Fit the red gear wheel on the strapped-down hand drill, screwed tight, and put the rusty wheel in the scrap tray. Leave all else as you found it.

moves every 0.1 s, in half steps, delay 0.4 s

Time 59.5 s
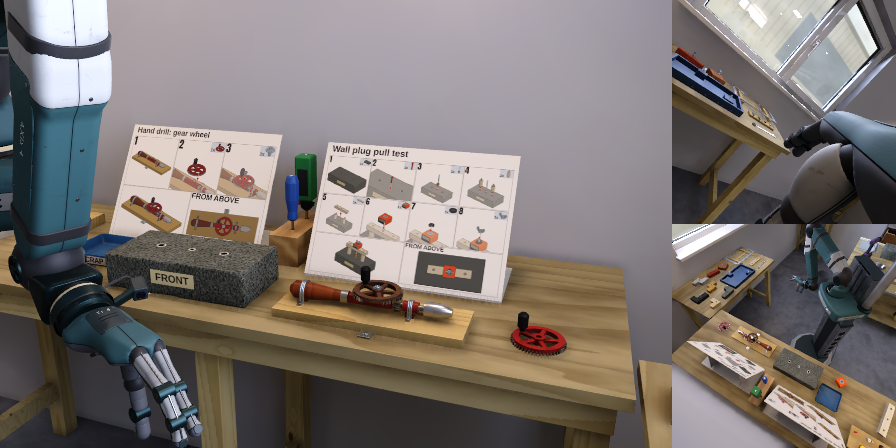C517 R455593393535588467558452434096t515488623i521606624m504606625e438477405

hold
R510500511502496499500
R529498528505492496500
R550498550510486492500
R570498575514480491500
R577496593516474490500
R576494604517474489500
R569496613520474491500
R562496618520474491500
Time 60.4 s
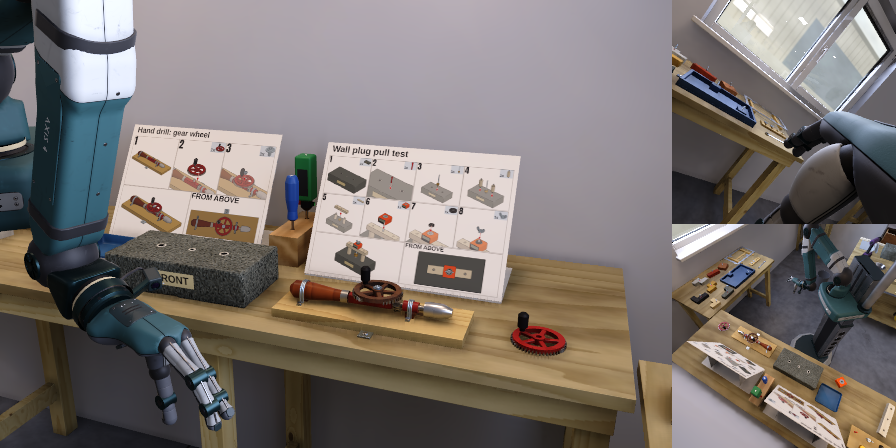C517 R463593401541588475562453437096t515488623i521606624m504606625e442477410

R553494621519474493500
R546494626519472495500
R537494629522474496500
R529494632522474496500
R519494634521474499500
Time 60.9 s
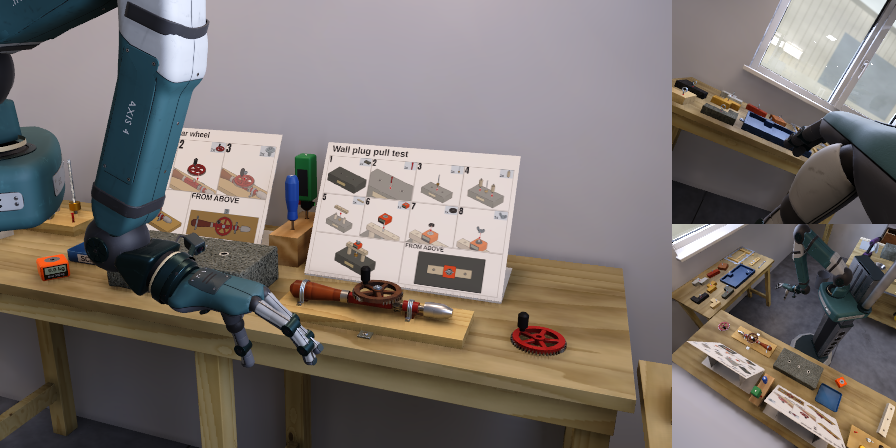C517 R481591427551586498571457445096t515488623i521606624m504606625e455475432

R511494634522474501500
R503492635520474501500
R494492634520474501500
R484492636520474503500
R476494632519474506500
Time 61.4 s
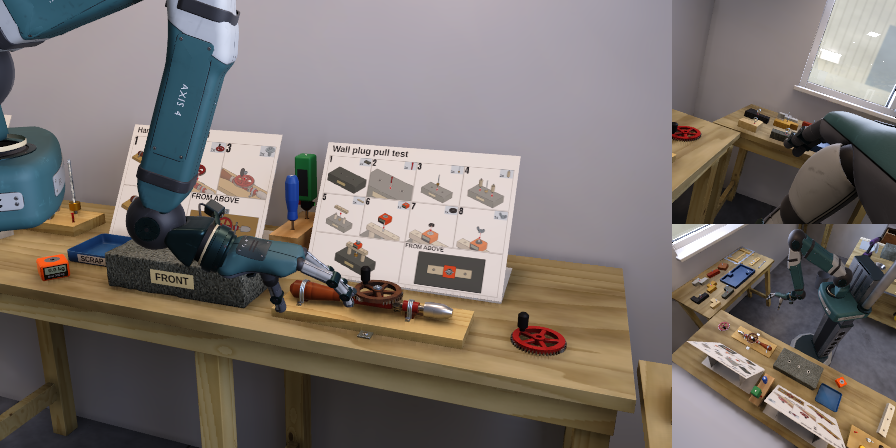C517 R491590466550581529583464457096t515488623i521606624m504606625e459473456

R466492629520476508500
R457492628520476508500
R450492625518474508500
R443492623516474509500
R434492618517476511500
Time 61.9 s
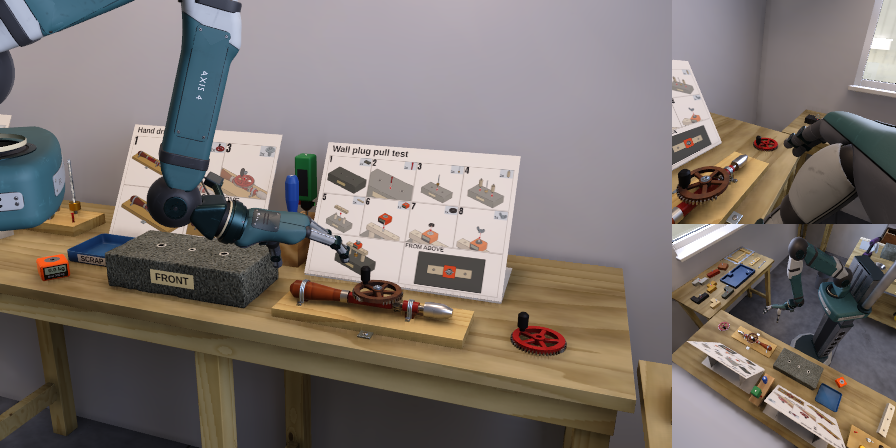C517 R487588502538575554592474472096t515488623i521606624m504606625e456471481

R429492613517476513500
R420492608516476513500
R414492604513476512500
R410490597511476513500
R408492587511478513500
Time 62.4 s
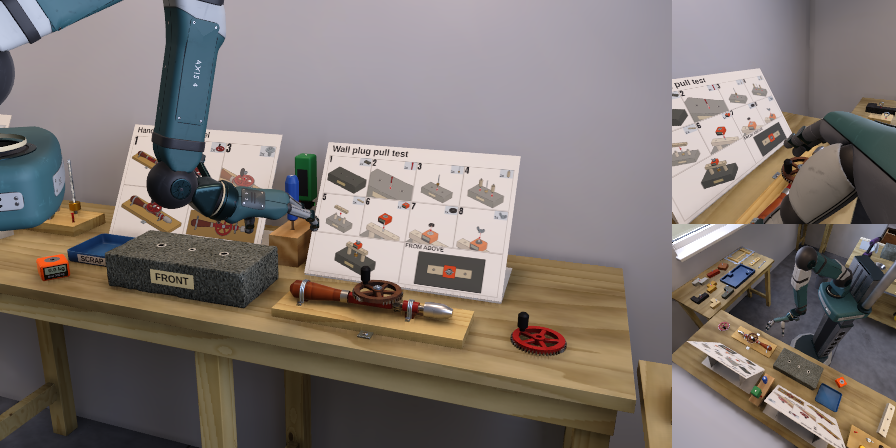C517 R472585535517568572598485490096t515488623i521606624m504606625e445469502

R419494570509482512500
R439494550506486511500
R462496529504492505500
hold
R494500502
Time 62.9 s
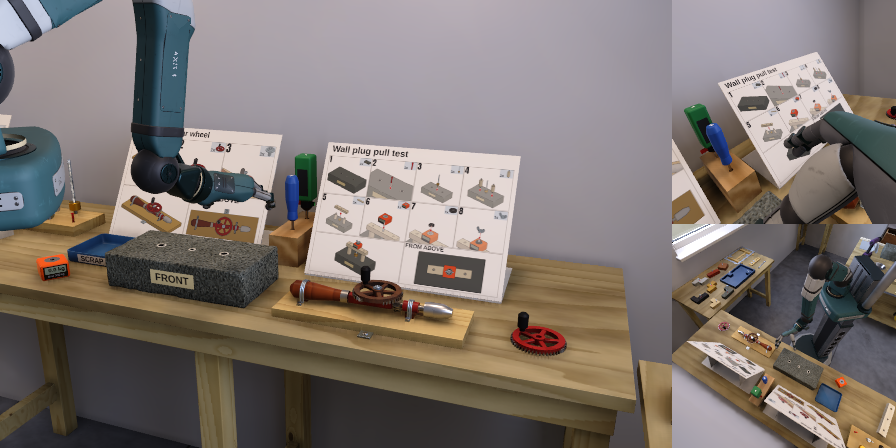C517 R449583560494560580599497510096t515488623i521606624m504606625e430467518

hold
hold
hold
Rt501500500i500501500
Rt520512503i501507497m500504500
Rt550542495i502517492m500514497
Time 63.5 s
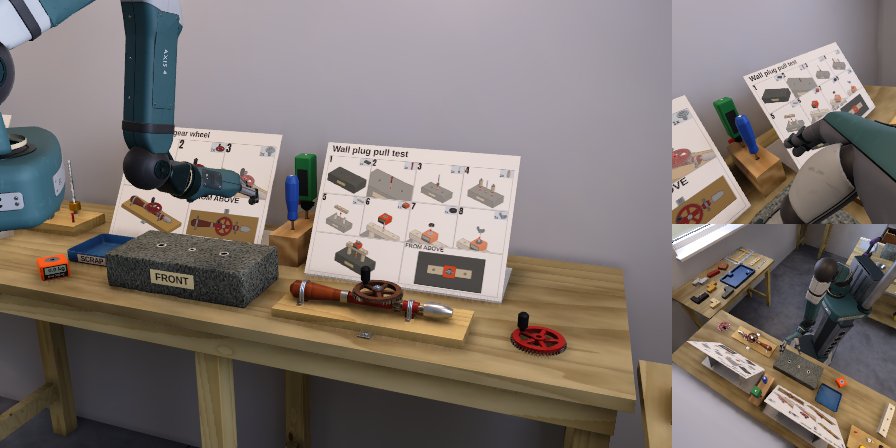C517 R442582566488557581599500515096t515488623i521606624m504606625e424467522

Rt559572477i504532479m500534488
Rt535589458i504530478m500534485
Rt495580455m500529482
R500500500500500500500i502509491
Rt480523486i501505494m500509491
Rt490507497
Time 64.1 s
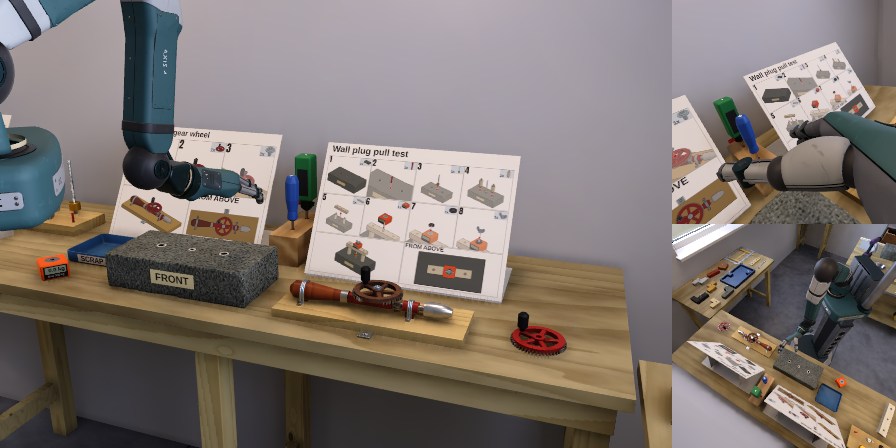C517 R442582566487557581599500516076t573537613i524627613m504630619e424467522

Rt495503500i501504495
B500500495
B500500486
Ri500501498 B500500476
Rt501500499i500504495 B500500468
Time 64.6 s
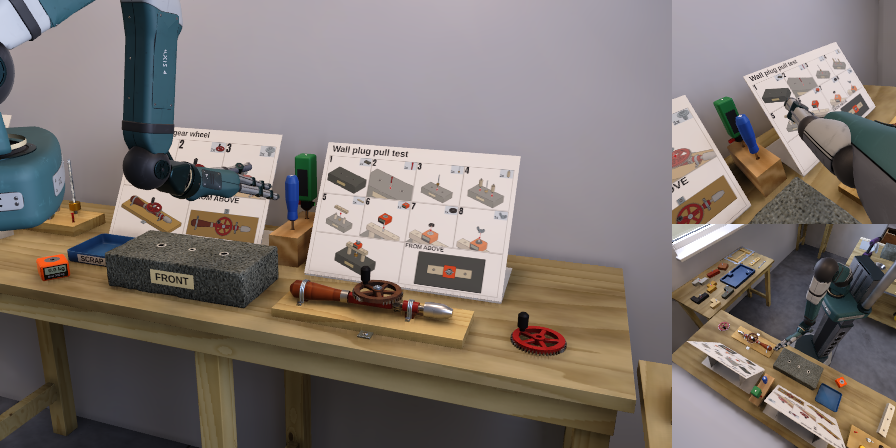C517 R442582566487557581599500516028t557603575i526638603m504653602e424467522

R501500497 B500500459
Rt500500499 B500500451
B500500444
R502500499 B500500438
B500500433
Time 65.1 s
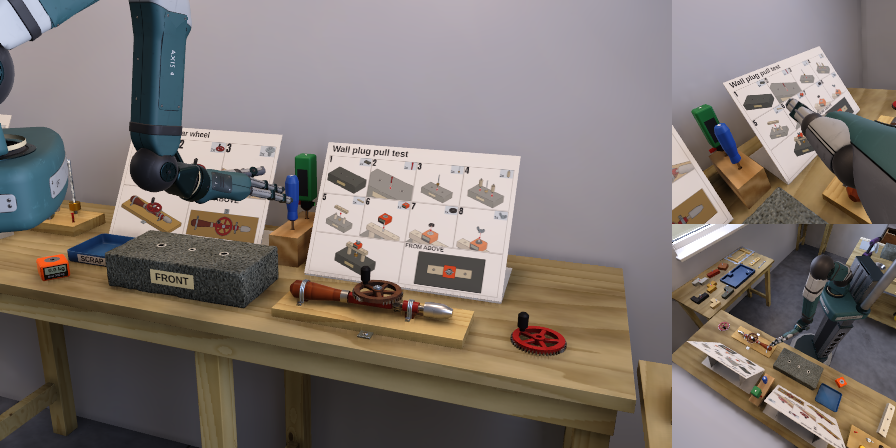C517 R451582560494557582600500508028t556604575i526639602m504653602e428467518

B500500428
B500500424
B500500420
R501498497 B500500420
B500500419
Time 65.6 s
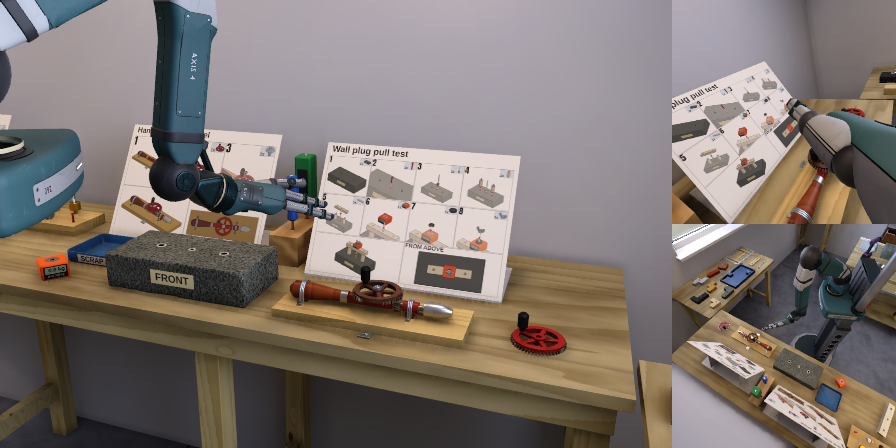C517 R473582538513557581599500484028t555604574i526640601m504653602e440467504

B500500419
B500500420
B500500423
B500500427
B500500432
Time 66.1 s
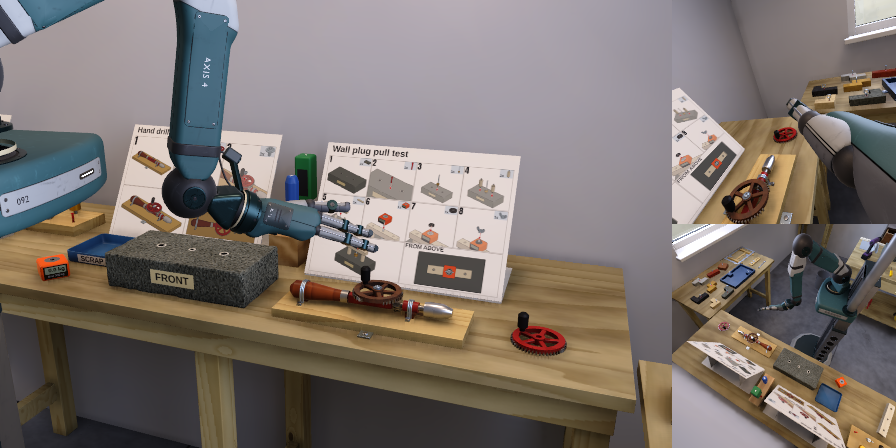C517 R493582503537558573590500456028t555604574i526640601m504653602e451467480

R500500500 B500500436
B500500443
B500500450
R498500501 B500500458
B500500466
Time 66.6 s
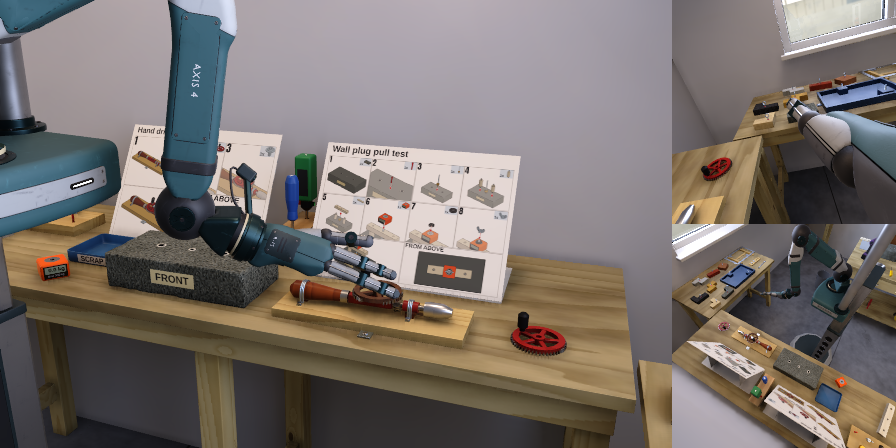C517 R501582468555558560574500433028t555604574i526640601m504653602e455467456

R500500500 B500500475
B500500484
R501500502
B495500499
B487500501
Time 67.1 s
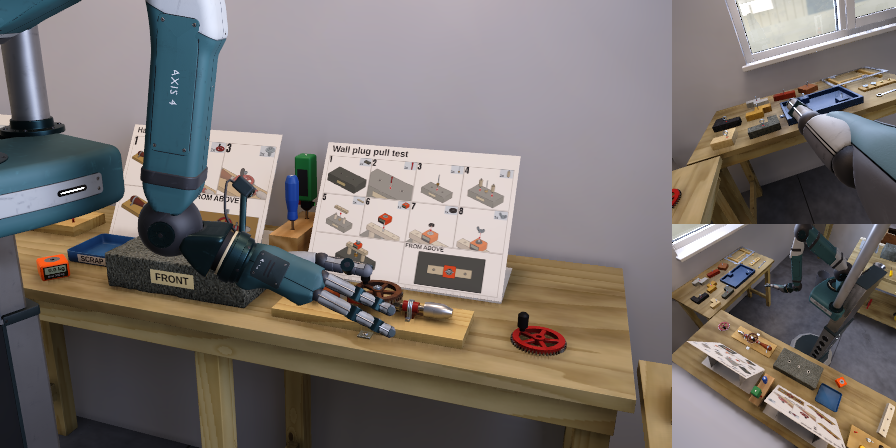C517 R501582447564557551563500422028t555604574i526640601m504653602e454467441

B477500501
B467500500
B457500500
B450500500
B444500500
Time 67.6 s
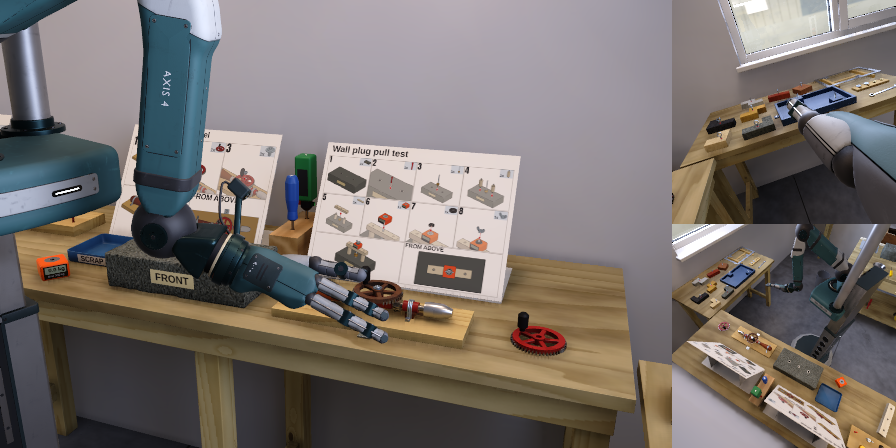C517 R498582446565557549560500420028t555604574i526640601m504653602e451467441

B439500500
B434500500
B432500500
B432500500
B434500500
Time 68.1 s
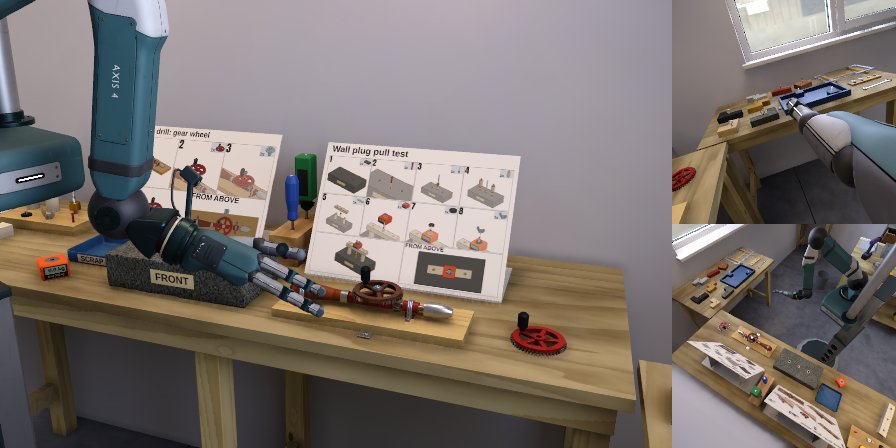C517 R479582463565557549560500420028t555604574i526640601m504653602e433467456

B437500499
B441500499
B447500500
B454500500
B462500500
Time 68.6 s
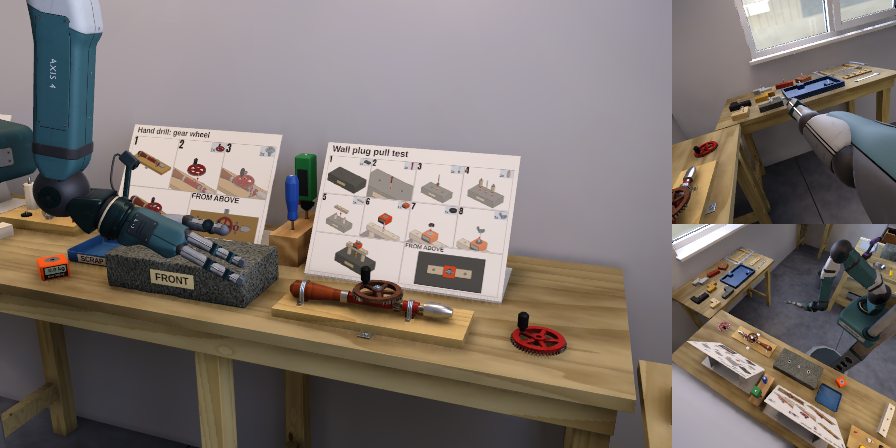C517 R451582487565557549560500420028t555604574i526641601m504653602e406467480

B471500500
B481500500
B491500500
B498500507
B501500522
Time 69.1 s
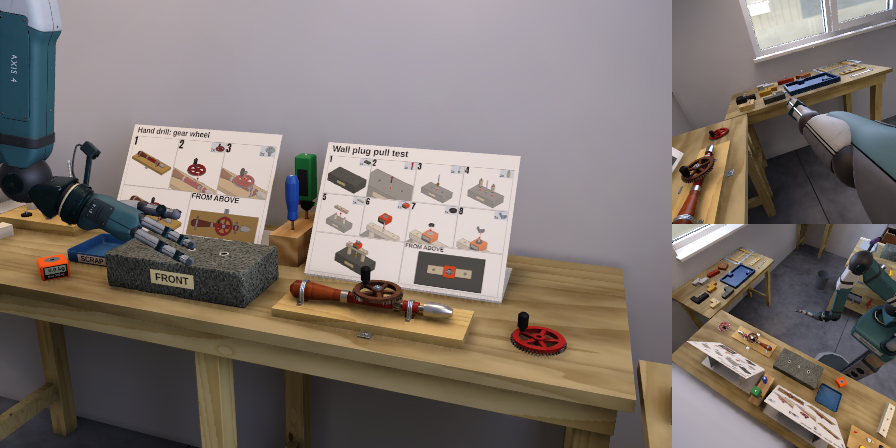C517 R431582504565557549560500420028t555604574i526641601m504653602e385467498

R501500502 B501500540
B500500553
R499498503 B500500562
R498500501 B500500565
B500500563
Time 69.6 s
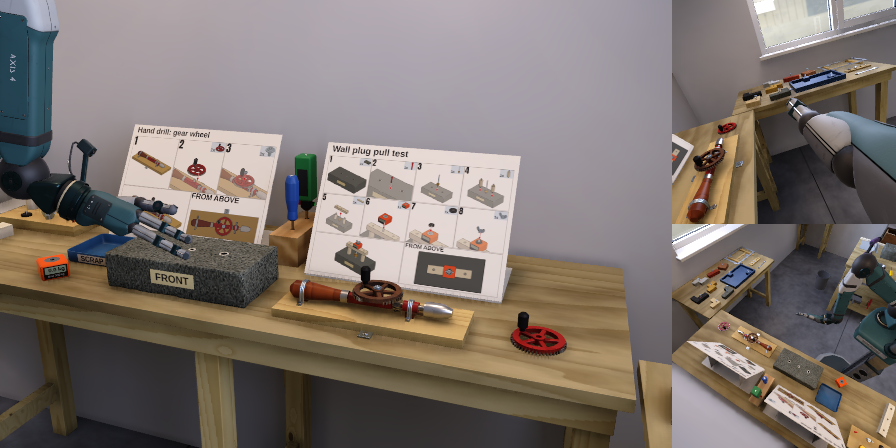C517 R429582511563557552564500423028t555604574i526641601m504653602e382467503

B500500554
B500500541
B500500525
R501500497
hold
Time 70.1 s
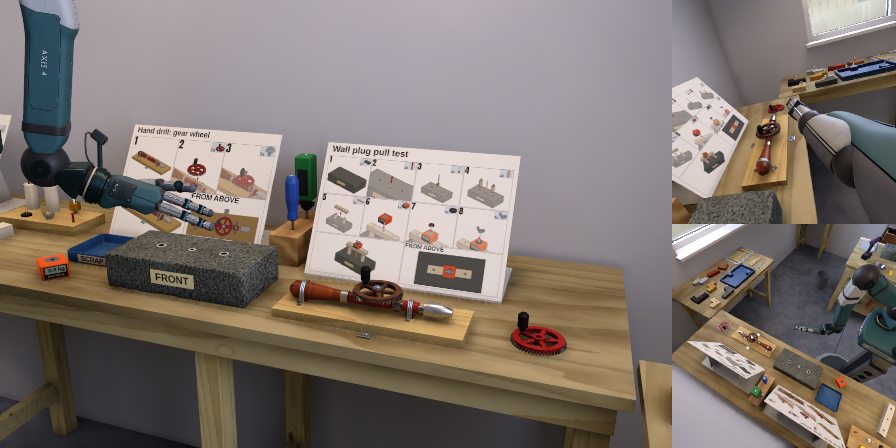C517 R427582542550557565580500440028t555604574i526641601m504653602e383467523

hold
hold
hold
R499510509488492496500
R501520519472480493500
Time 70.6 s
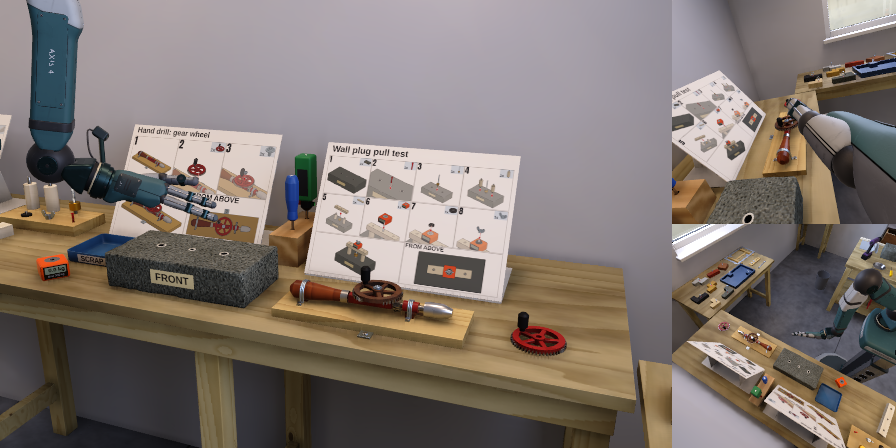C517 R426582550545557568583500445028t555604574i526641600m504653602e382467530

R502530529457470488500
R506536534447464483500
R510538535443460483500
R514534531440460481500
R519528529439460480500
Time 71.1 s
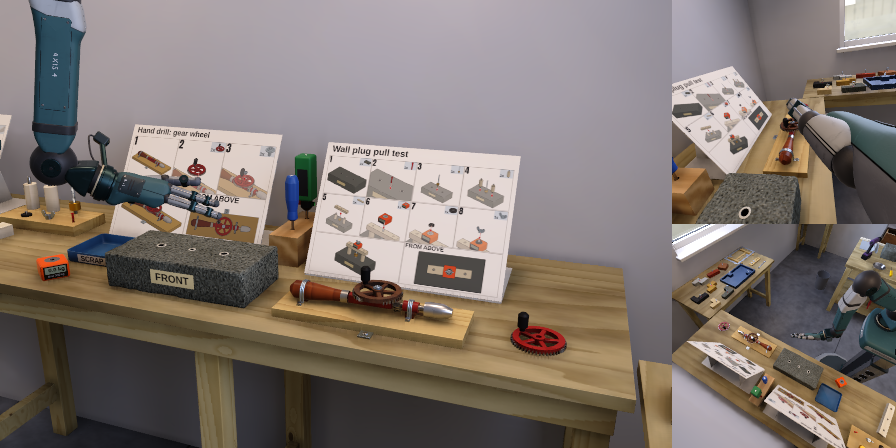C517 R426586552541565563588489454029t555604574i526641600m504653602e383468531

R525524527439460480500
R530518525439462478500
R535512526441462477500
R539506526441462477500
R543500525441462477500
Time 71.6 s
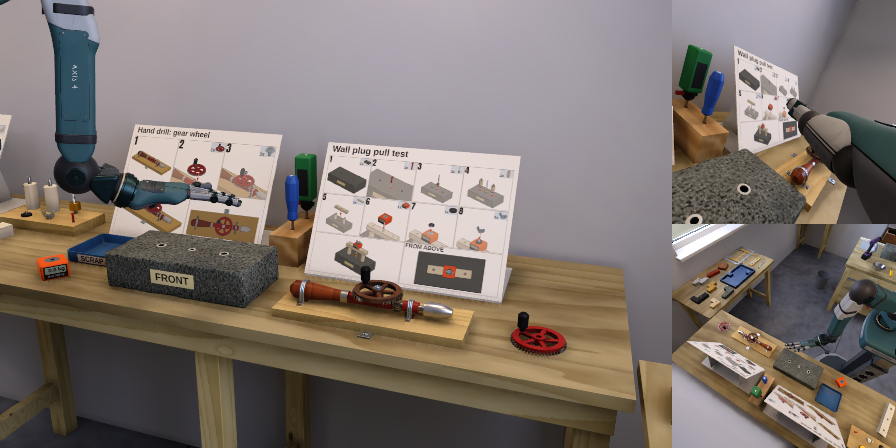C517 R429595559536585537592462497029t555604574i526641600m504653602e384474537

R546492528440462475500
R550486531442462474500
R551480535444464476500
R549478535447466477500
R538480529459472481500i501500500
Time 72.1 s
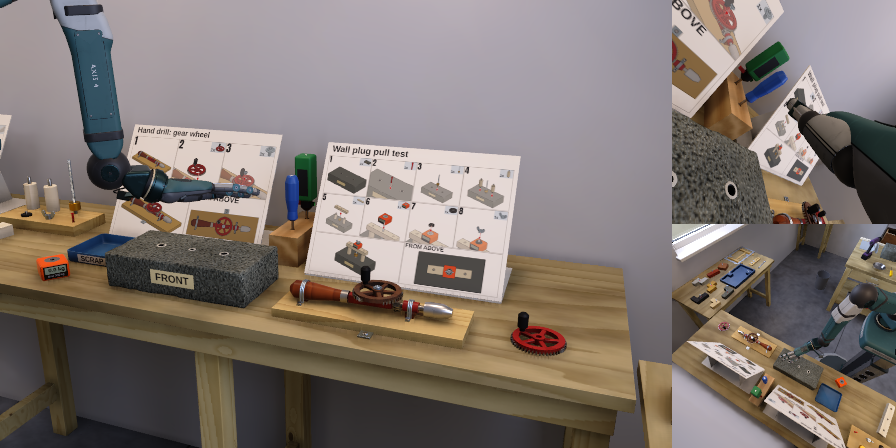C517 R441598565550587498571461558029t555604574i526641600m504653602e383475541

R527484520474482486500
R513492512487492494500i500500499
hold
R499500503500500500500i500500499
Ri500504494
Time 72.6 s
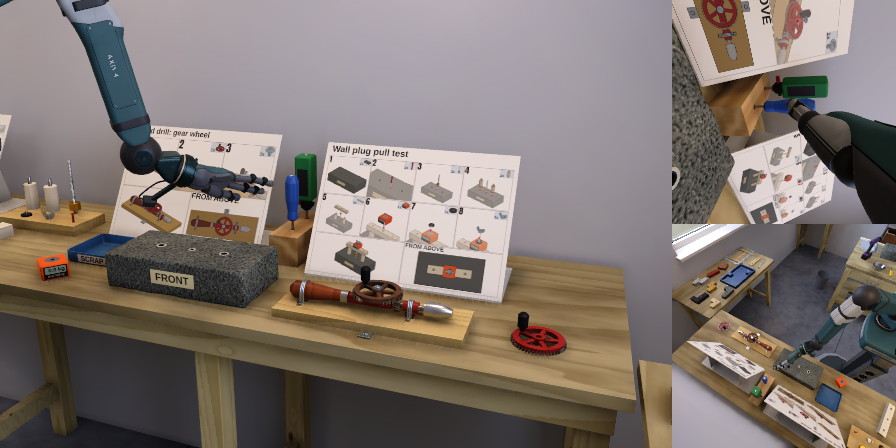C517 R454592572569569479543484589028t555604574i526640601m504653602e382475544

hold
hold
R502500506489492493500
R507498514476482485500i501503496
R514496527462474478500
R517496536453466470500
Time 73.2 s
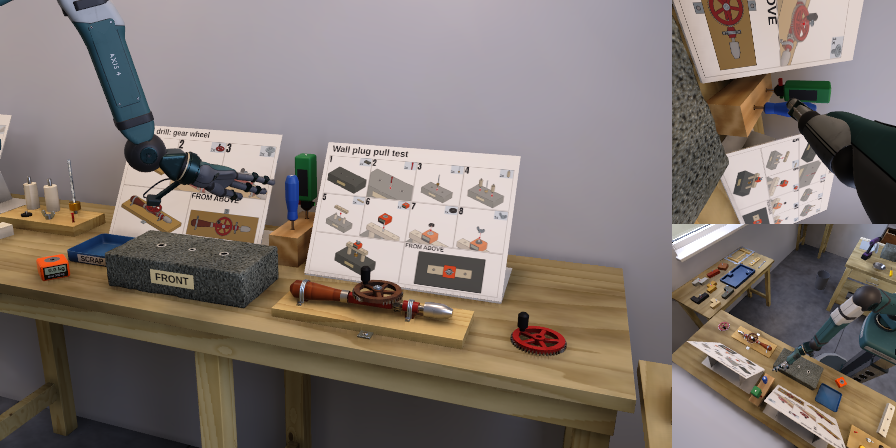C517 R455592573571567478540487590028t555604574i526639602m504653602e381475545

R519492546447462466500
R519492557447462466500
R526500565457468471500
R536510570468474476500
R540518568479480482500
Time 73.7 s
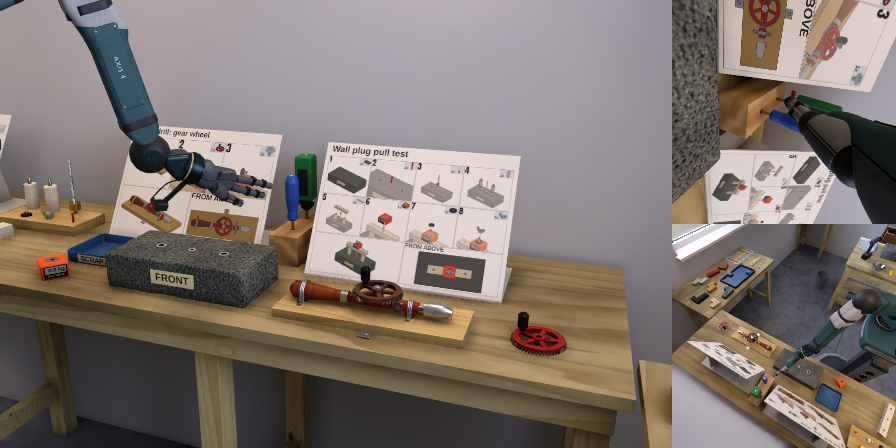C517 R458591577582553477525503597028t555604574i526640601m504653602e381477548

R539522565487486488500
R533524556493490492500
R529524549497494497500
R524522542500496500500
R519518534
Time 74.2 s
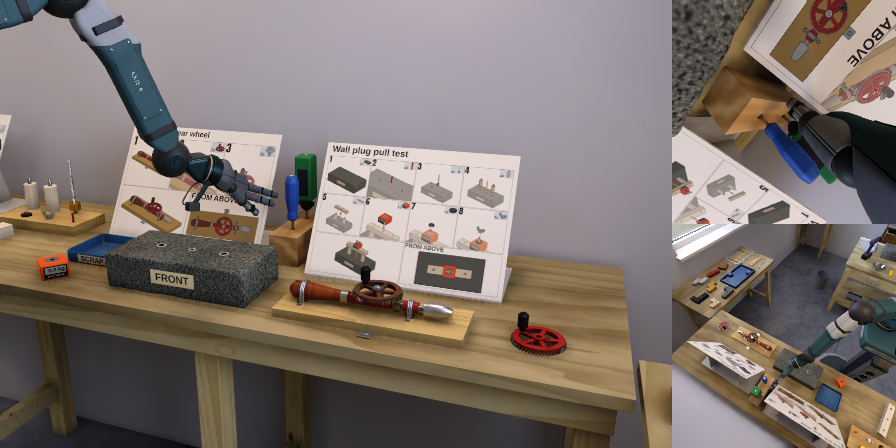C517 R468591596598519490502540592028t555604574i527640601m504653602e382488555

R515510518m501500500
R513502502
R515498495500502500500
R516500492
R514500491500502500500
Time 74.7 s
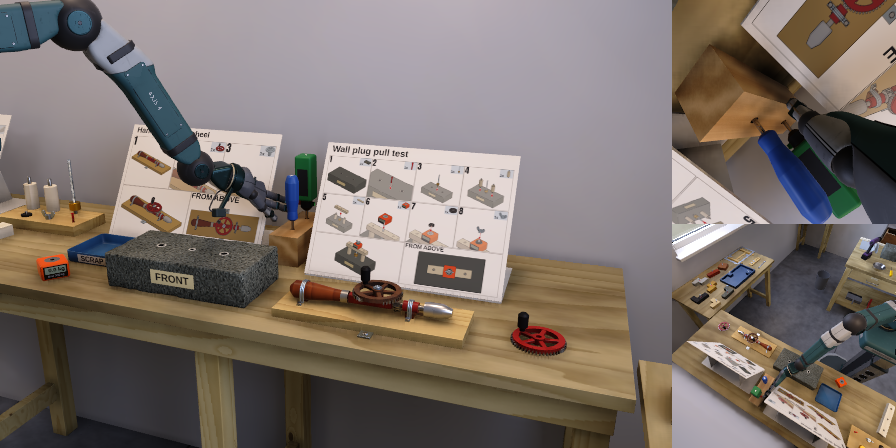C517 R477597608599515495498543590028t555604574i527640601m504653602e383501558

R507500491
R490498495500500500500m500498503
R471494496500498500500
R462482478500500500500
R462472454503504501500m500500499
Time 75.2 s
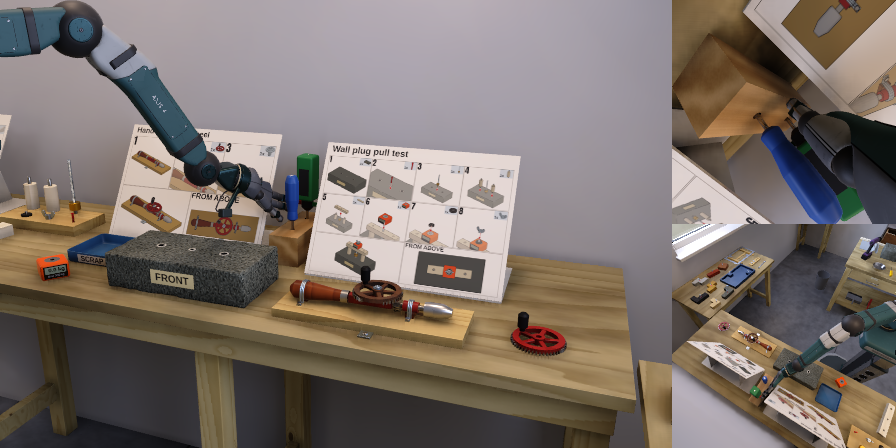C517 R480597608599515494499543590030t555604574i527640601m504656599e383503558

R458468439506508504500m500500499
R453470430512512510500
R452476422521520518500
R458484415532528524500
R469494422543534529500
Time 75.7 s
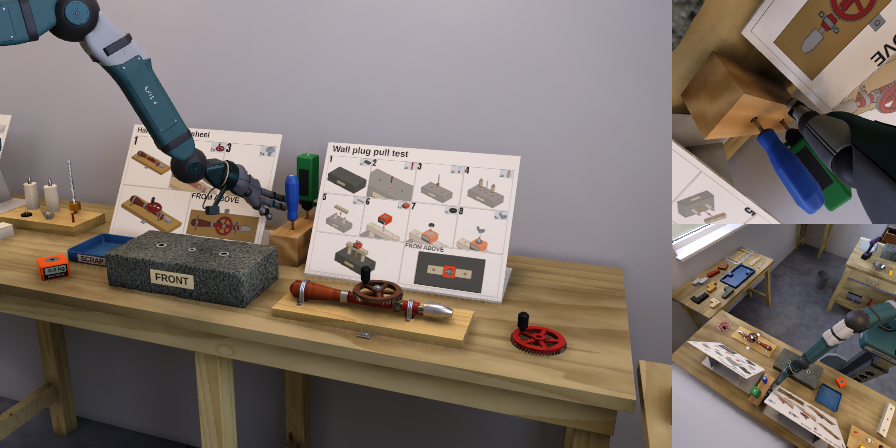C517 R473593603598516493499543590028t555604574i527641601m504653603e382494557

R478502434548538533500
R482506445548536533500
R484504455544534528500
R488502468535526521500
R492502479522518513500
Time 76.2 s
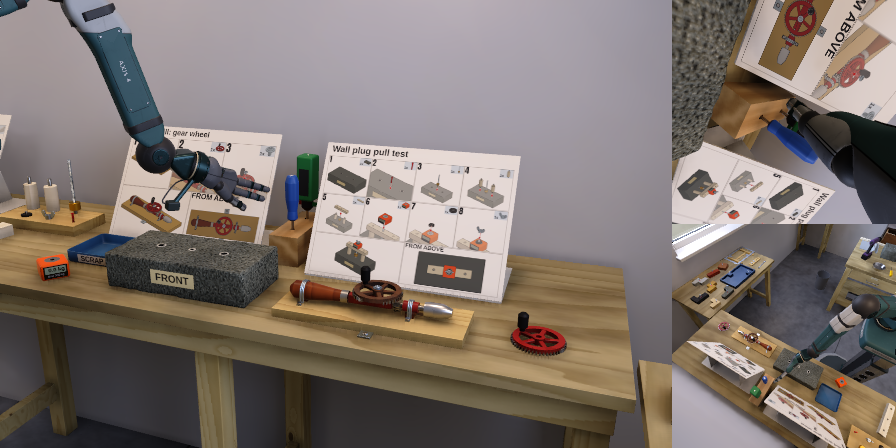C517 R460589583591537481512520597028t555604574i527641601m504653602e381479550

R496500489511508507500
R500500494
R501500497
R500500500500500500500
hold
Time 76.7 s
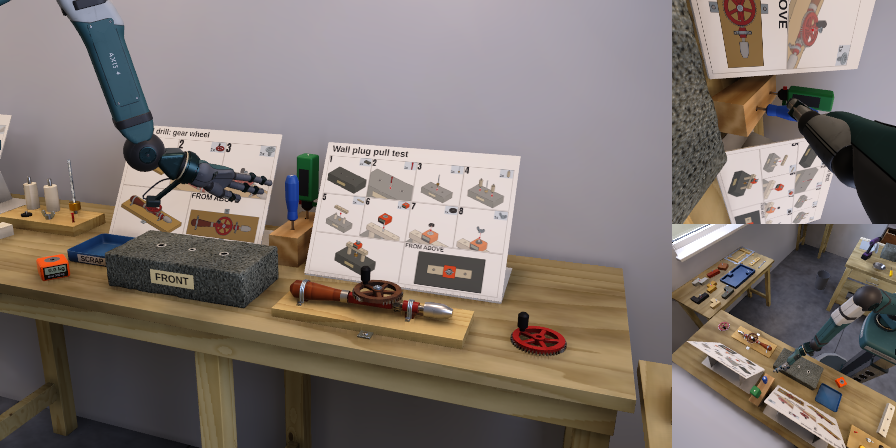C517 R455591573574564477537490592028t555604574i527641601m504653602e381474545

Rt511493504i499498502m500498503
Rt523468521i497487512m500487512
Rt514437539i496479517m500471520
Rt480414546i496471518m500465519
Rt442412531i497477513m500468512
Rt449445515m500480505
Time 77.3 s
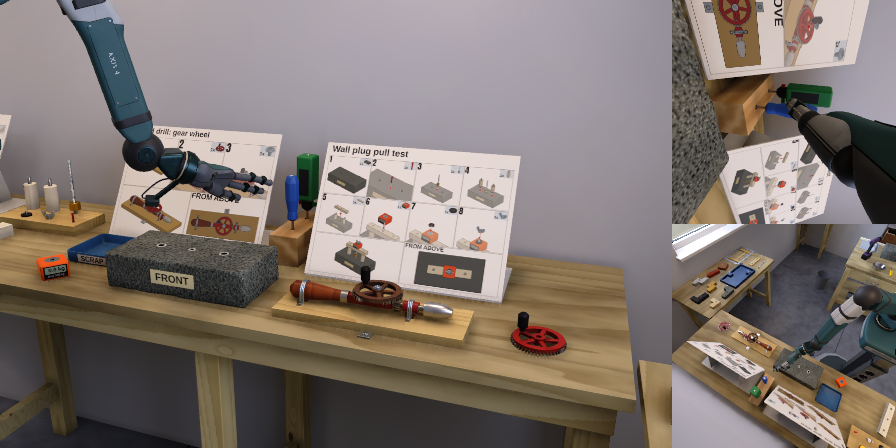C517 R455591573573565477538489592029t557603575i526640601m504653602e381474545

Rt465469499
Rt487487497
R501498502503500501500t493503499i500495501m500493500
R505492507510506505500t496514501i500488501m500487500
R509484512521512511500t498515501
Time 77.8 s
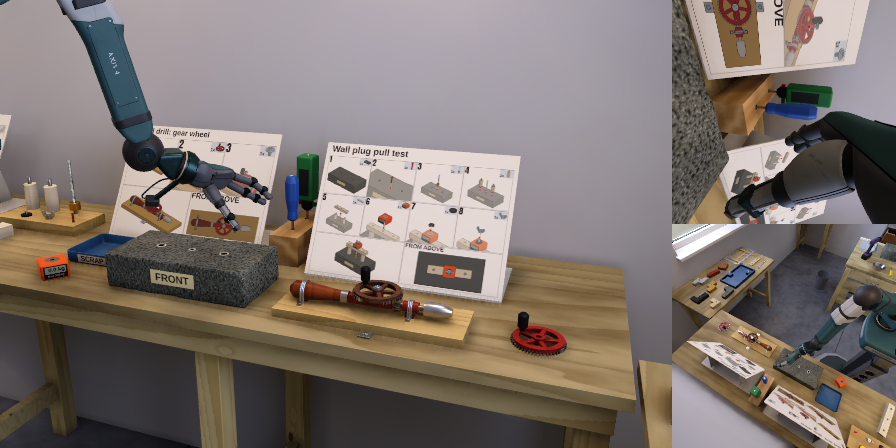C517 R455591573573565477538490592093t530500626i521607624m505610625e381474545

R514476520536520517500t499512500m499489500
R518472527546526521500t500510500i500494499m499489500
R522468530551528524500t500505500i500491500m500489500
R522466530551530524500t500505500i500490500m500495500
R522468530554530525500i500497500m500495500
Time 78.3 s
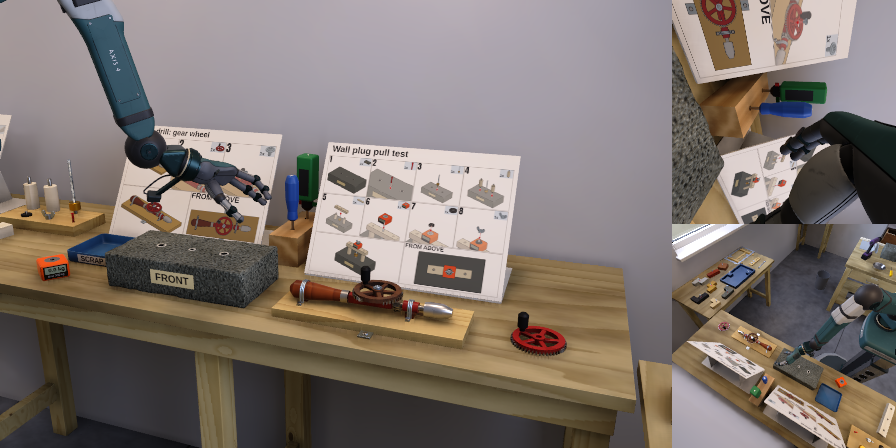C517 R456590574569569479543484589077t515502625i521593627m505596626e381473544

R520470531554530525500i500497500
R521472535552528526500t500505499i500497499m500496499
R524476538552528526500t500499500i500500499m500499500
R525482540554528525500t500507499i500495499m500497499
R527486544554528525500t500498500i500501500m500500501
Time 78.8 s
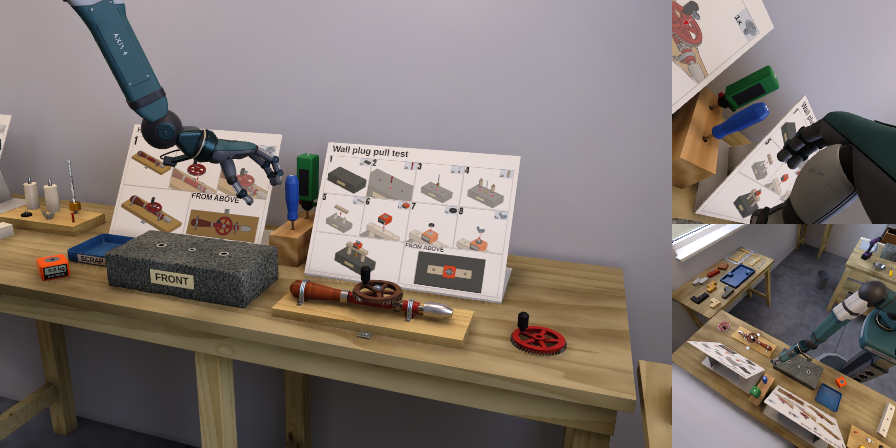C517 R461582583549587502569460560057t515512625i521582626m504585626e379469544

R526490548552526526500m500501500
R527492550552526526500m500501500
R527494552552526526500
R528496554553526528500
R527498550550524526500
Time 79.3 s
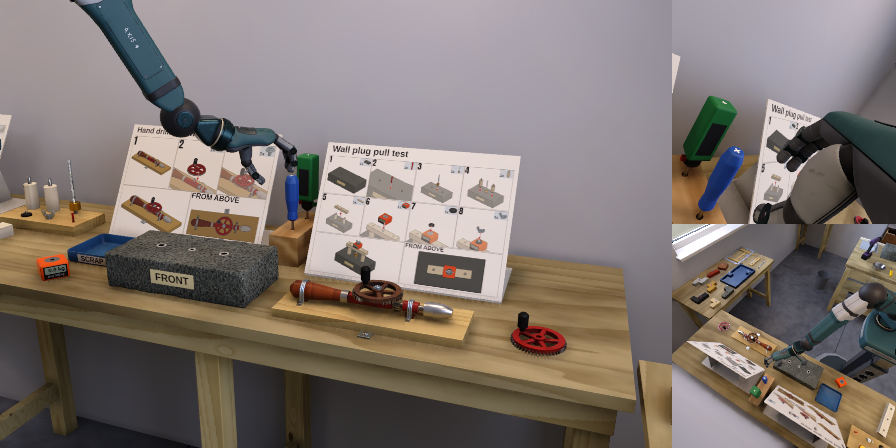C517 R466577593534588532589459521049t515516624i521579625m504580625e379471545

R525498546545522524500
R517498536535518519500
R512498521524512513500
R505498509
R503498501503502501500
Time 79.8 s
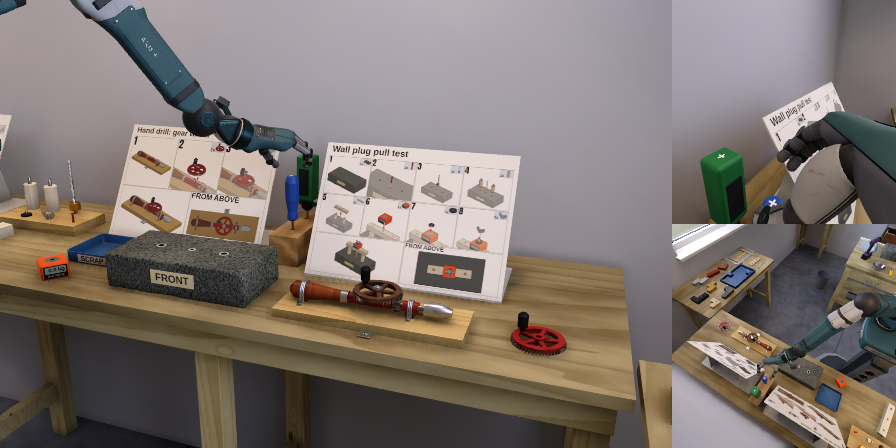C517 R474574610525569568597485479053t515513624i521581625m504581625e381479550

hold
hold
R502510512500498500500
R506522523
R510532535500496500500
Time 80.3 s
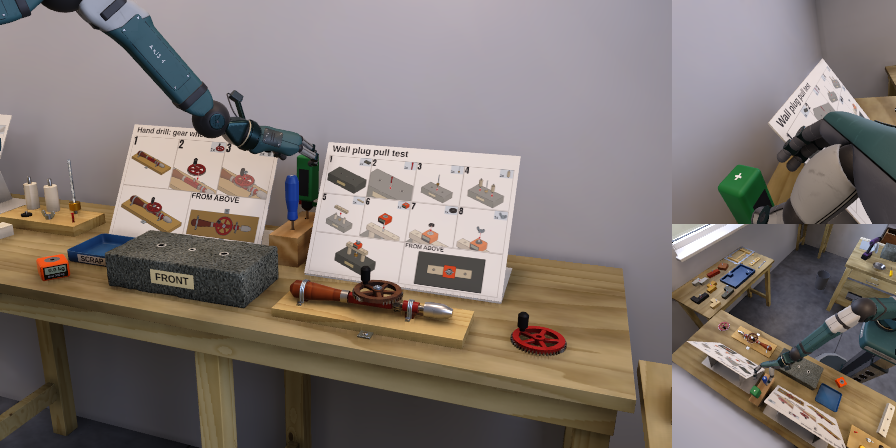C517 R477573617525558578595500469053t515513624i521581625m504581625e382484552

R513536540
R512534538500496500500
R514528531
R513522523500498500500
R509518518
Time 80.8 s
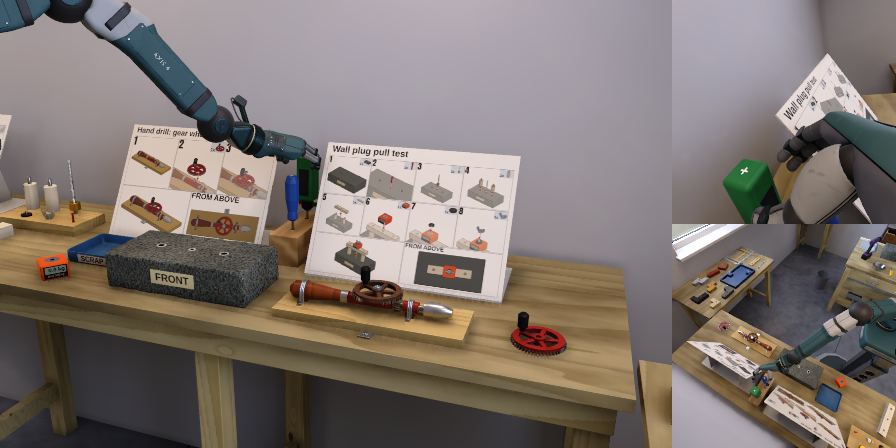C517 R479577621524558578596500471053t515513624i521581625m504581625e383490554

R506508511
R501502504
R498500501
hold
hold
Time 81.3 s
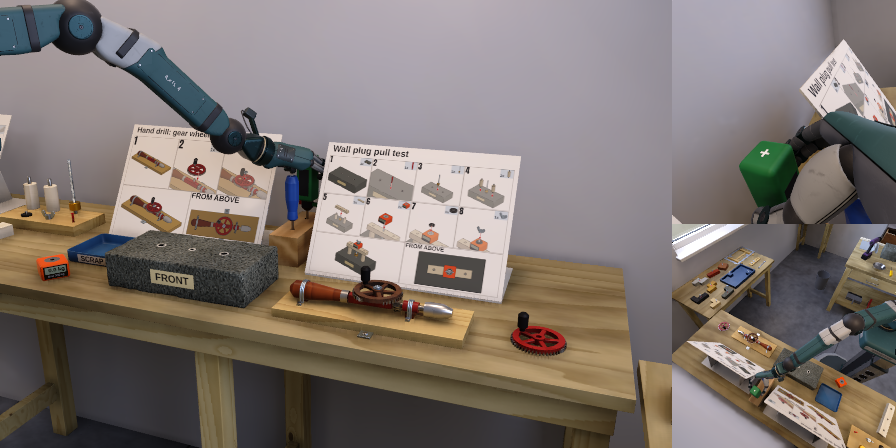C517 R482585629521558579596501473053t515513624i521581625m504581625e384503557

hold
Rt500505500i500495500m500495500
hold
Rt500505500i500495500m500495500
Rt500504500i500495500m500495500
Rt500504500i500495500m500495500
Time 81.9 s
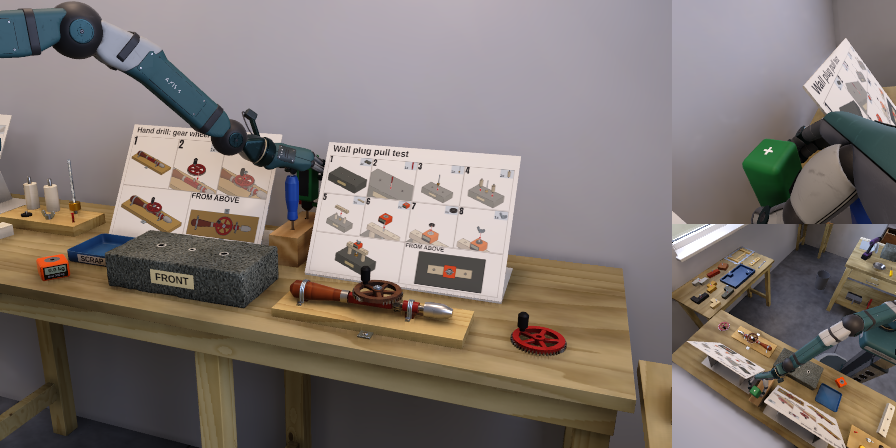C517 R482585630521558579596501473053t515513624i521581625m504581625e384504558

Rt500504500m500495500
Rt500499500i500501500m500495500
Rt501511498i500493499m500497499
Rt502524494i500485497m500493498
Rt503535489i499478494m500490496
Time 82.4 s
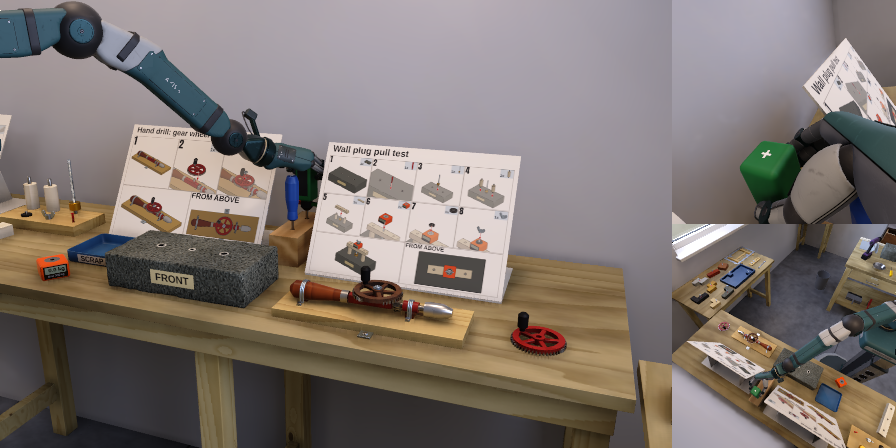C517 R482585630521558579596501473040t515518624i521574625m504573625e384504558

R500488500
R500470500i499478494m501487496
R500444500
R497420499m501487496
R496406499499500498500
R497398499
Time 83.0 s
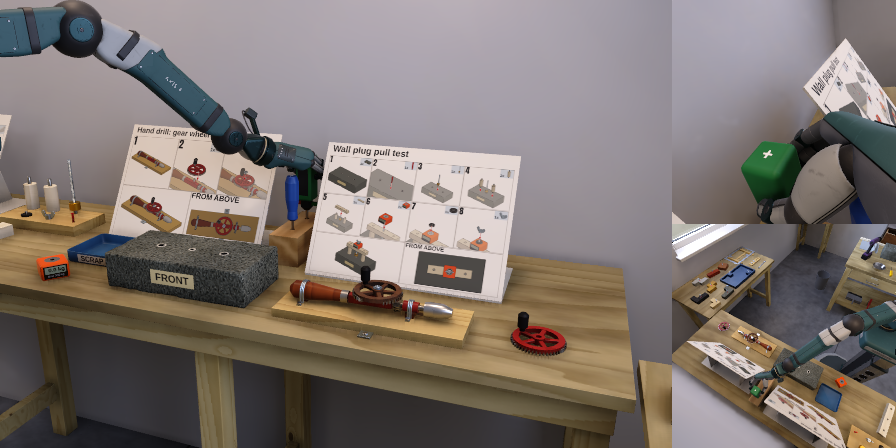C517 R482584630521558579596501473036t514521624i520573625m504572625e384503558

R496394495500500500500
R491392488
R488394479500502500500
R486394469
R483412449500504500500
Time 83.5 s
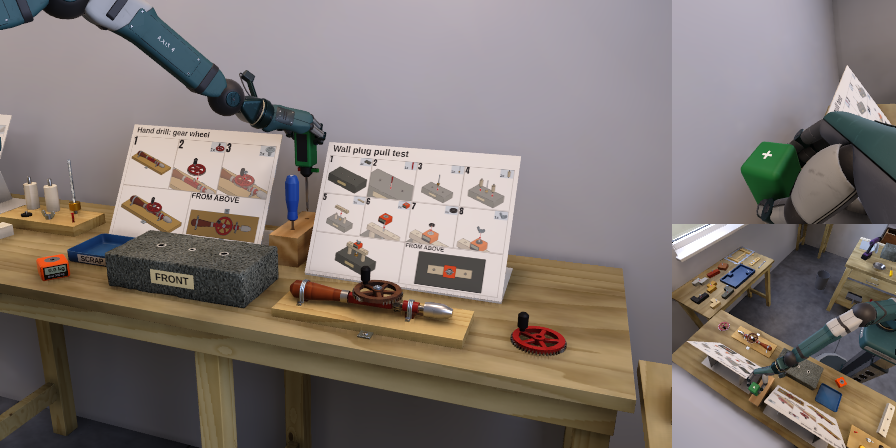C517 R482561630522558579596500473036t514521624i521572625m504572625e381487556

R481440424500508500500t505533489
R485468406500510500500
R492490396500512500500
R504508394500514500500
R522516396500516500500
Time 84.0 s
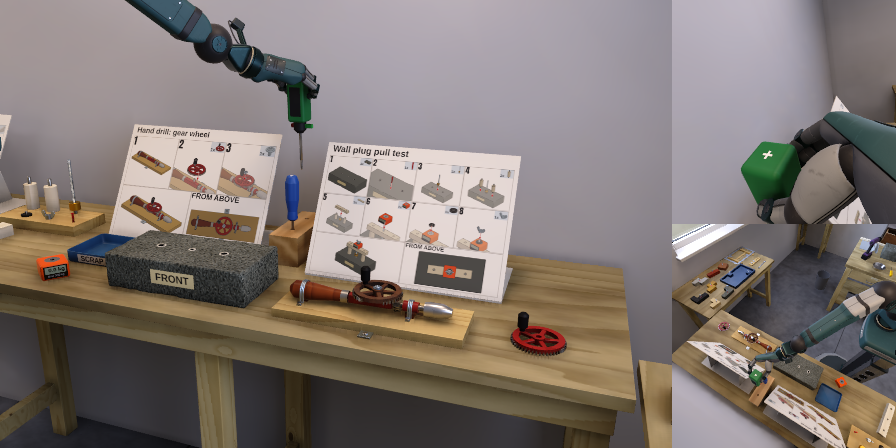C517 R478536620524557578595500470036t514521624i521572625m504572625e373465549

R538522401500516500500
R551526407500516500500
R556530409500516500500
R559528410500516500500
R559528410500516500500
